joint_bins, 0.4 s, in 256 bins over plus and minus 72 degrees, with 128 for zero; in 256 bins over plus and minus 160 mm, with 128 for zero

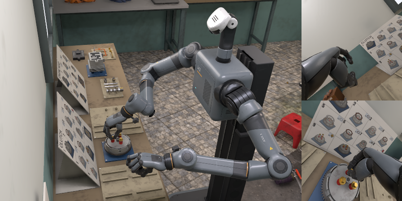R joints 44 38 -65 113 15 -89 88, 552 -41 94, 5 1 -100, 98 -19 5, 3, tips 17 38 123, 24 55 125, 6 60 125, -13 42 57. L joints -24 56 -3 129 -6 -19 57, 529 307 198, 64 -12 -75, -74 14 -66, 13, tips 17 -26 108, 26 -67 110, 6 -44 75, -13 -40 67. Torso joints 711. Base. Camera 731 1221 1154, -23 -80 -55, -97 25 4

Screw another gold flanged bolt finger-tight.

130 120 128 122 127 113 143 0 128 128 128 128 128 128 128 128 128 128 128 128 128 128 128 128 128 128 128 35 128 128 128 128 128 128 128 128 128 128 128 128 128 128 128 128
